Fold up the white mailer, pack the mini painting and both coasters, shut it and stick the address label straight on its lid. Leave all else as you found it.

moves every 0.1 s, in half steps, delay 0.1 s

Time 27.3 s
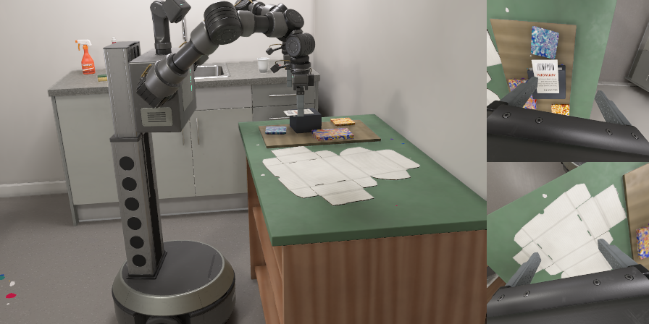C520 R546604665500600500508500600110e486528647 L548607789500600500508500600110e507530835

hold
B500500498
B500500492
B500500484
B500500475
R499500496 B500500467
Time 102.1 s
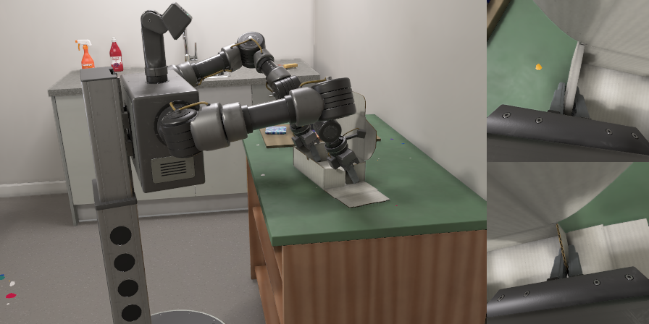C520 R587653627546587516533500406020e556568560 L563652679543588520532505405013e508558709

R488438497498500506500e488446495
R482434493495500514488
R481432485493500520500e483436491
R484440471490500525482e479434485
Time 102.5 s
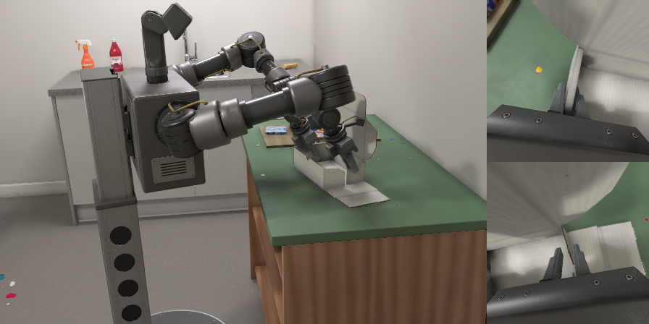C520 R583640626541590515533500406018e553557558 L564651679545587521533505406013e509558709

R491464443490500529500e484452467
R501496418490500529500
R518524401488500531500
R532538396488500533500
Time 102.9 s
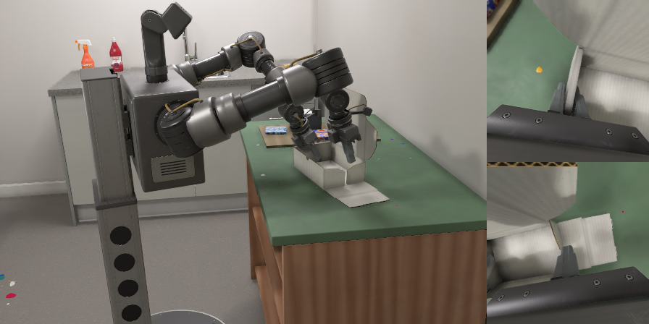C520 R582634610521598507533500406000e551552549 L564651679545587521533505406013e509557709

R536552400488500531500
R536564406490500527500
R531570420493500520500
R526572431
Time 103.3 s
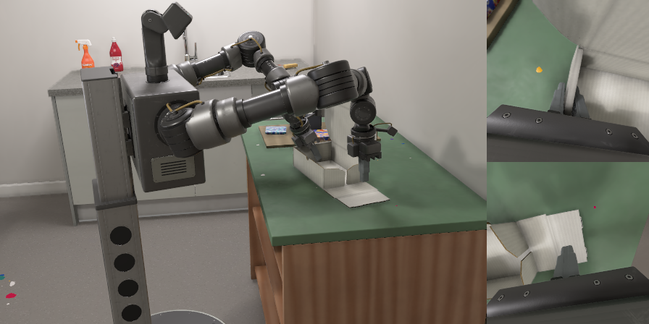C520 R588644593503600501533500406000e553560543 L564651679545587521533505406013e509557709

R519564457498500504500
R511552479
R508532504
R509514519
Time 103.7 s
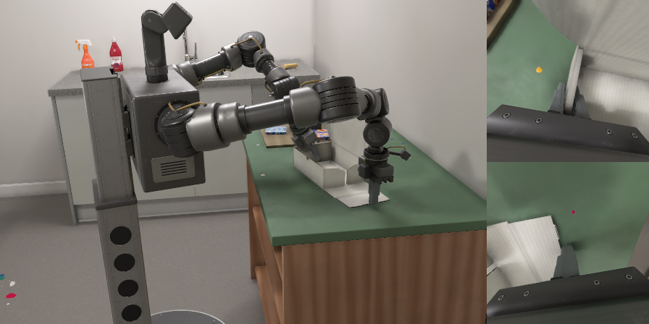C520 R591655585500600500533500406000e555566541 L564651679545587521533505406013e509557709

R507498520
R505490512e497486510
R502482508
R499476510
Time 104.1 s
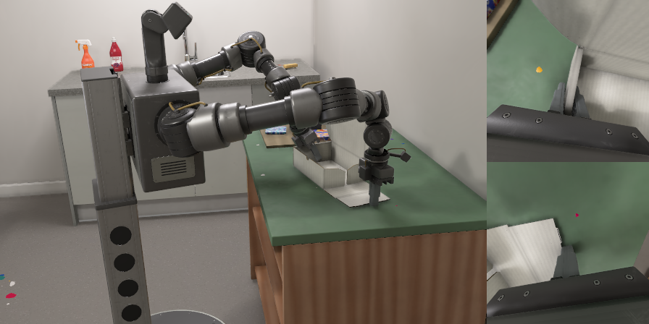C520 R592655587500600500533500406000e554564543 L564651679545587521533505406013e508558709

R493472510502500500500
R489466509506500502500
R487464515512500505500
R488462525518498507500
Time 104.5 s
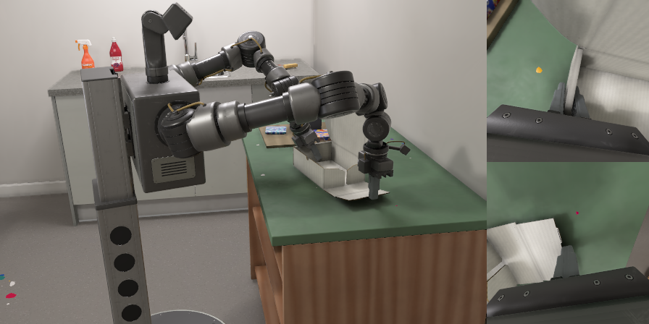C520 R590649587500600502532502405000e553561541 L564651679545587521533505406013e508558709

R485468541520498505500
R485476555520500503500
R482488561520500503500
R482500565518500503500
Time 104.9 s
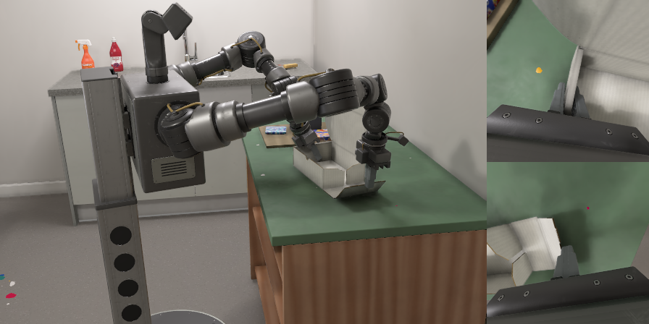C520 R587642596497599516532516407000e553560538 L564651679545587521533505406013e508558709

R487512555514500501500
R491520544508500498500
R497534522502500496500
R504548504496500494500
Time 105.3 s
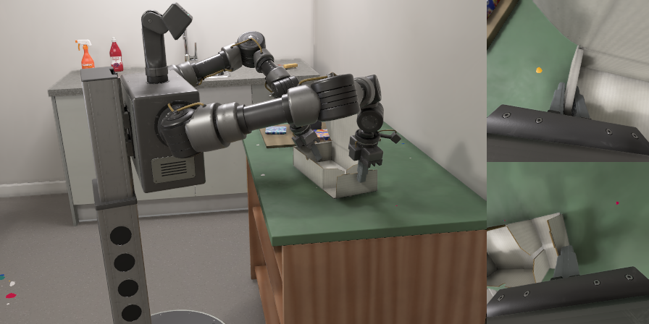C520 R585644604498598522532522408000e554564539 L564651679545587521533505406013e508558709

R508554493491500491500
R509550491485500491500
R506538498485502491500
R502528508486500493500
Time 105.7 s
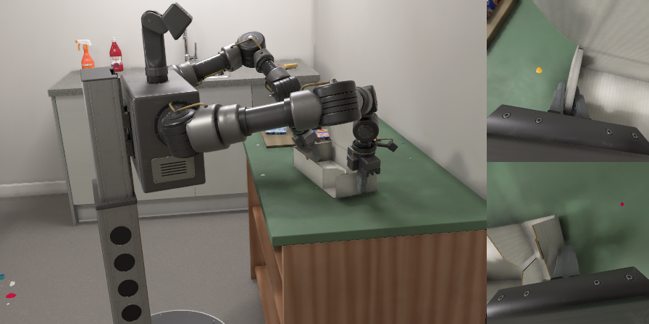C520 R586654603505599514533511406000e555567542 L564651679545587521533505406013e508558709

R502516508490500497500
hold
hold
hold
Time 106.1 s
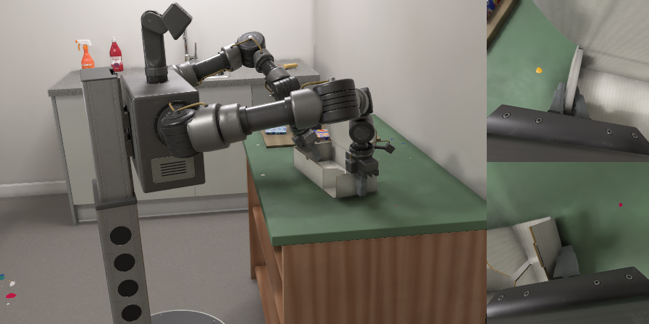C520 R586655603506599509533507406000e555567545 L564651679545587521533505406013e509558709

hold
hold
R500498508504500498500
R499490510508500494500e495490480
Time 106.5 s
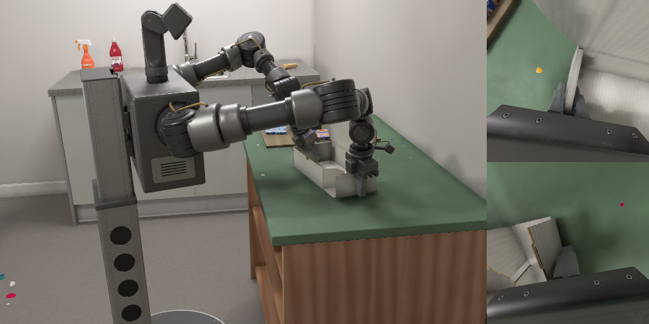C520 R586655603506599509533507406000e555567545 L564651679545587521533505406013e508558709

R499478512514500493500
R499470514520500493500
R499464520526502494500
R498462526528502494500
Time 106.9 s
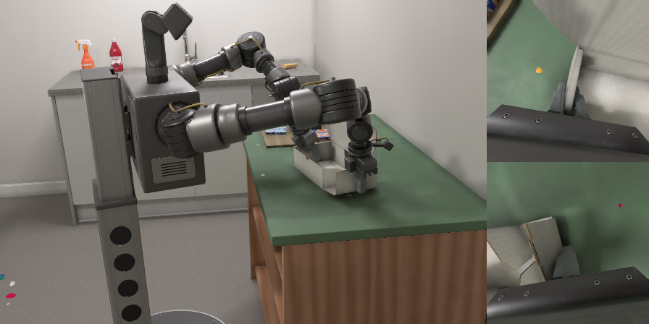C520 R586650604511598519532515406000e553566536 L564651679545587521533505406013e508558709

R498462538531502492500
R495462544529504490510
R495450542525504487500
R500438538519506487529
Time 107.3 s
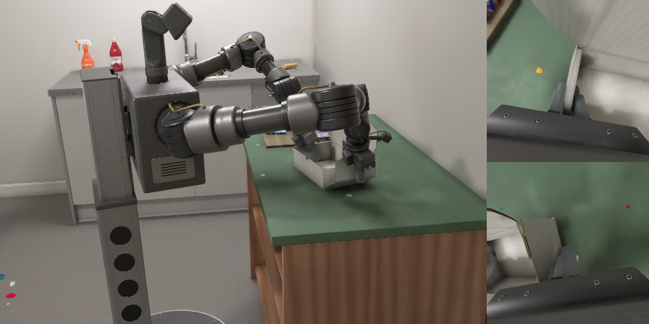C520 R585642610518591537531530410008e551566528 L564651679545587521533505406014e508558709

R502440536515506485500
R498458540513506485528
R493484546511506487500
R493498550509506489520e508500525
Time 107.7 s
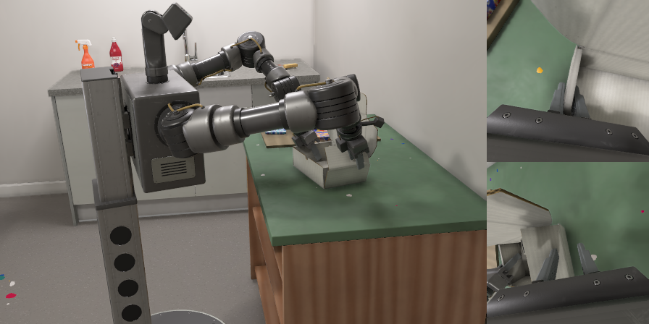C520 R584632617529585545531536412051e551564528 L564651679545587521533505406014e508558709

R495514546507504490500e510506529
R498522536505504490500e510512527
R496532528500504492500e510512529
R497534522494502494490e510506539
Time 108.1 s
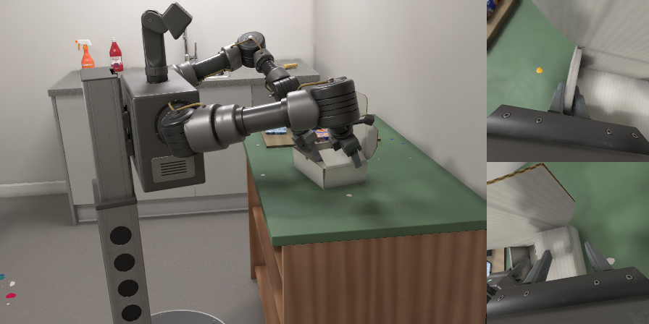C520 R583634625537580547531537412064e553565534 L564651679545587521533505406014e509558709

R499536518482500493500e510496559
R499534514471500490489
R502532508465500488500
R504530502465500488488
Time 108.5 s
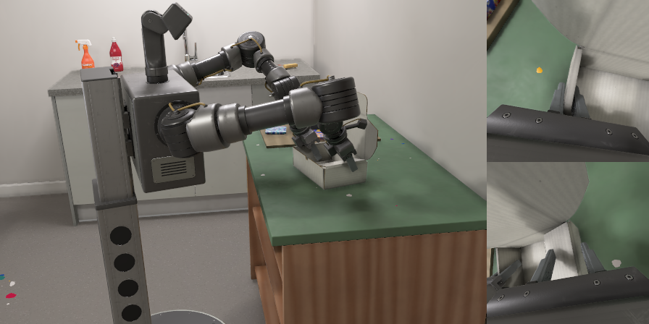C520 R582640629542583536532523408049e555563548 L564651679545587521533505406014e509558709

R506528492467500490500
R507524490473500490490
R507520488478500493487
R507518486484500495488
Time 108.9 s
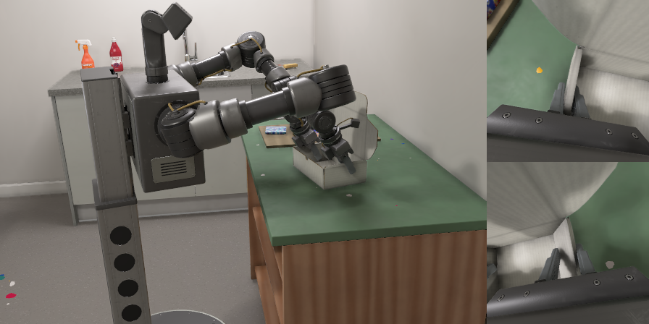C520 R582645628549585518533501406025e554561561 L564651679545587521533505406013e509558709

R507516488488500497500
R509518487490502497490
R509522485494502500490
R509526485496502500491
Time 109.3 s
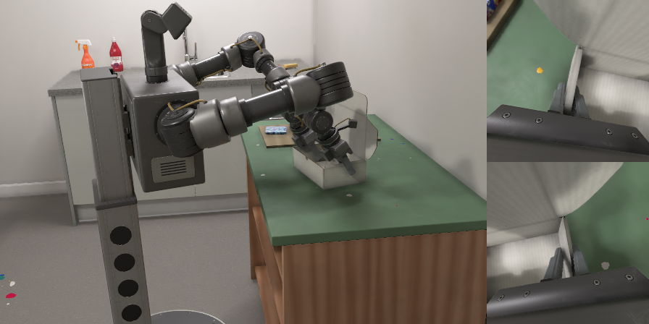C520 R582646627551585514533495406018e554561563 L564651679545587521533505406013e509558709

R509528485
R509530485
R509530487492502502505
hold
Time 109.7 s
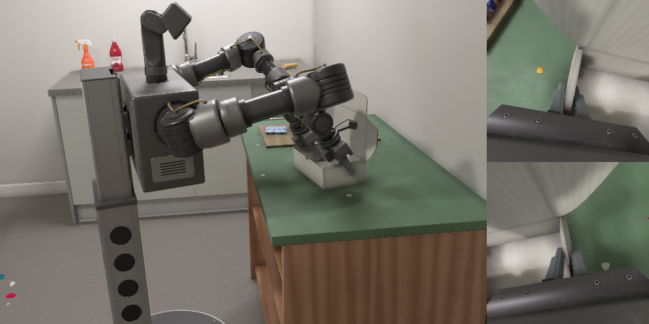C520 R583646627551585515534497406015e555562562 L564651679545587521533505406013e509558709

hold
hold
R507528488492500502507
hold
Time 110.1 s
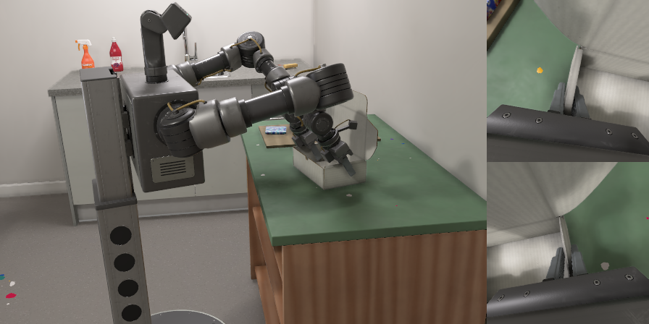C520 R583646626551585514533495406014e554562562 L564651679545587521533505406013e509558709

R507526488
hold
R507524490494502504509
R507522490
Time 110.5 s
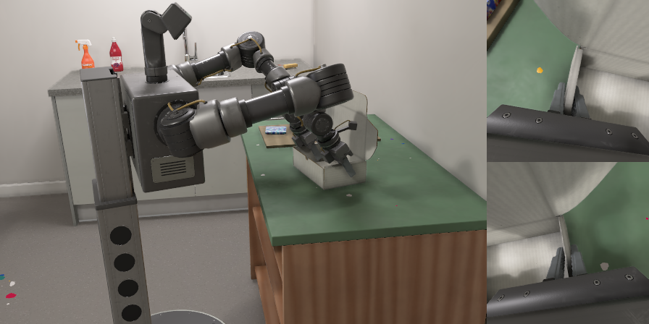C520 R583647626551585513534495406014e555562563 L564651679545587521533505406013e509558709

hold
hold
hold
R506512492498500500500
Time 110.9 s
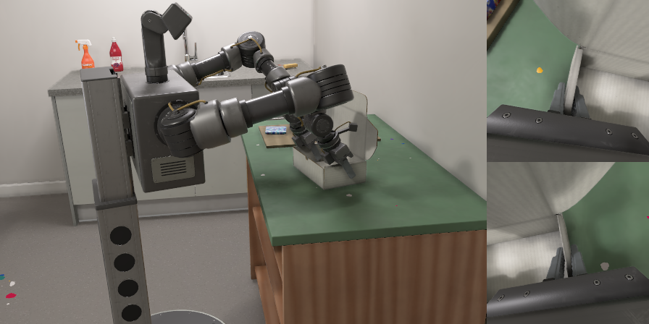C520 R583648626551585512533494406014e555563564 L564651679545587521533505406013e509558709

hold
R506510492
hold
hold
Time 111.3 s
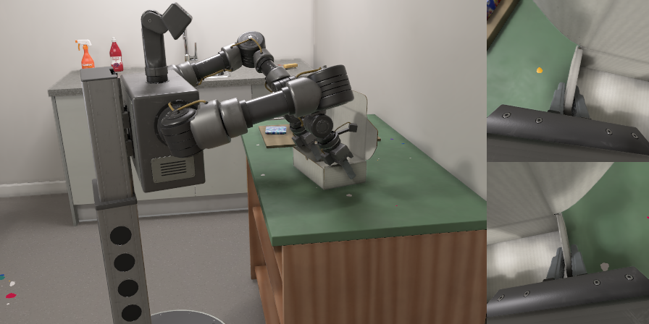C520 R583649626551585512534494406014e555563563 L564651679545587521533505406013e509558709

hold
hold
hold
hold
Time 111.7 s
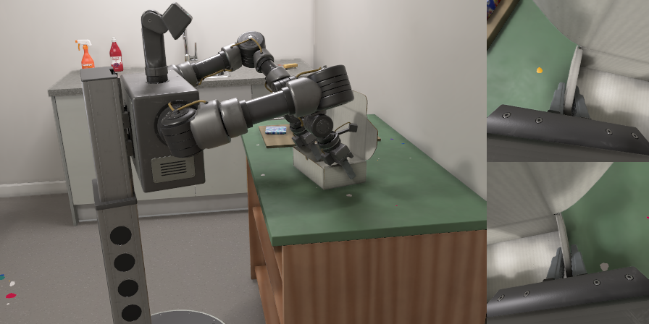C520 R583649626551585512533494406013e555563563 L564651679545587521533505406013e509558709

hold
hold
hold
hold
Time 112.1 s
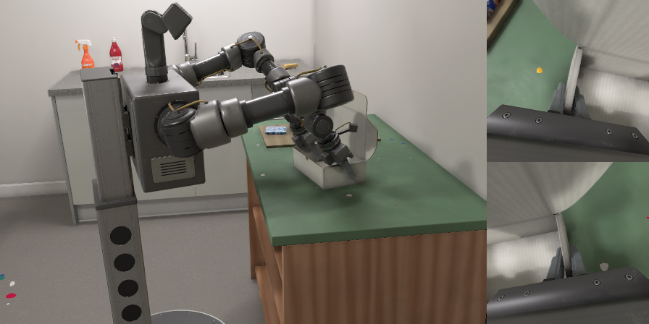C520 R583649625551585512533493406013e555563563 L564651679545587521533505406013e509558709

hold
R504518494 L504512502
R504526494 L504510502
R504534494 L504508502
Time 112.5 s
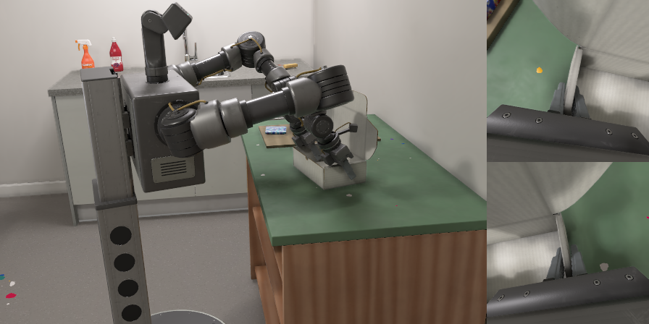C520 R583650626551585512533494406014e555564563 L564651679545587521533505406013e509558709

R506536494 L506506500
R506542494
R508542495
hold
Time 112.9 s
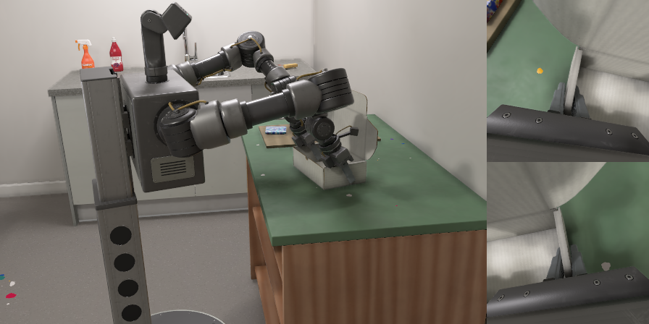C520 R582652625547587511533493406013e555565564 L564651679546586521533505406013e509558709

R506502500500500498500 L506504500500500502500
hold
R508500500502500494500
R502506500
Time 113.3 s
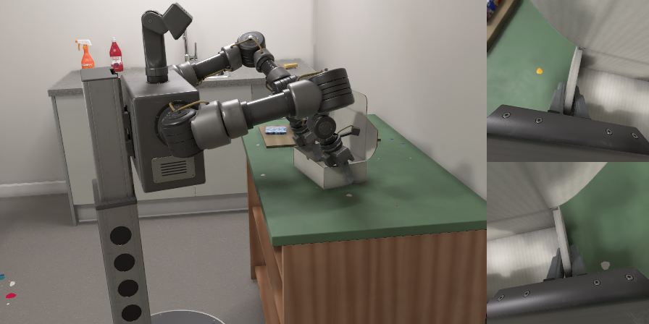C520 R583652625546588510533493406013e555565564 L564651679544587521533506406014e508557709

hold
R506502500504500494511 L502500502500500496510
R510496503509500491500 L504496504498500492500
R512482503513500491517 L506484504496500492516
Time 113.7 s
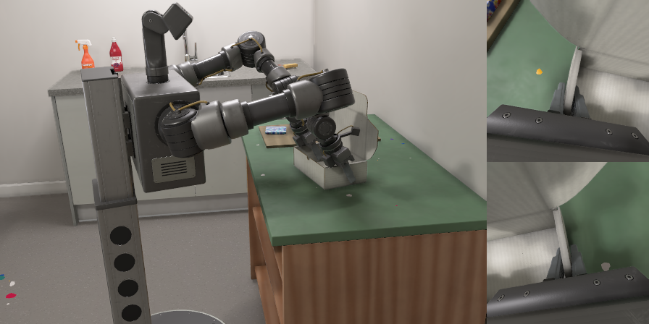C520 R583651625547587512533494406020e555565563 L565651679546586521533505406022e508557710

R508466504512500495500 L506468500494500494500
R504442504510498499500 L502442496494500496500
R498418504 L498420496
R490412503500490500500 L480412495496498504540
